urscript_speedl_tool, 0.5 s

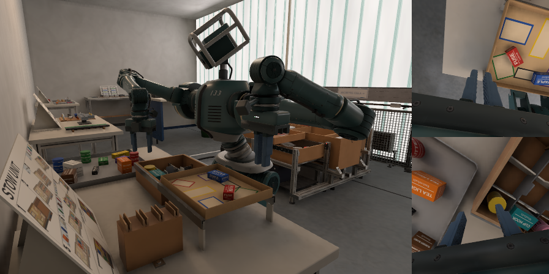R -256 260 982, 0 100 0, 97 0 -24, 54. L 134 185 585, 0 100 0, -54 0 84, 12. Base. Camera 1169, 0 21 98, 100 1 0

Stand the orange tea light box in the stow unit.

speedl(in_tool([0.111, -0.193, 0.034, -0.01, -0.01, -1.36]), a=5) # right
rq_move(123) # right
speedl(in_tool([0.000, 0.000, 0.000, 0.00, 0.00, 0.00]), a=5) # left
rq_move(226) # left
set_base([0.000, 0.000, 0.000])
